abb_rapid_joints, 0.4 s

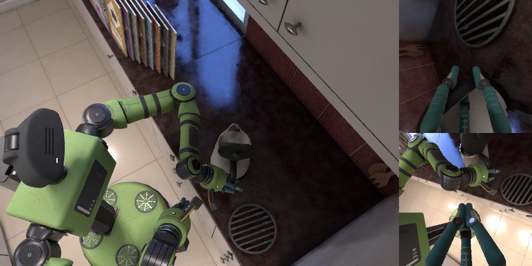R joints 85 28 -45 105 -76 89 -12, 421 17 309, 3 69 -72, 100 2 7, 2. L joints 78 43 -80 121 -144 89 27, 564 159 103, 72 10 -69, -48 -65 -59, 32. Torso joints 725. Camera 507 -149 1156, -10 42 -90, 97 25 0
T_ROB_R: MoveAbsJ [85.4,27.6,-44.6,105.1,-75.6,89.0,-11.6], vmax, fine, tool0;
T_ROB_R: g_MoveTo 1.9;
T_ROB_L: MoveAbsJ [77.6,43.3,-80.2,120.6,-143.5,89.3,26.9], vmax, fine, tool0;
T_ROB_L: g_MoveTo 32.5;
Set_torso [725.4];

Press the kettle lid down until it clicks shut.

T_ROB_R: MoveAbsJ [97.7,14.2,-58.4,95.2,-91.9,92.6,-4.8], vmax, fine, tool0;
T_ROB_R: g_MoveTo 0.0;
T_ROB_L: MoveAbsJ [77.6,38.9,-81.0,123.8,-143.1,84.5,20.5], vmax, fine, tool0;
T_ROB_L: g_MoveTo 22.9;
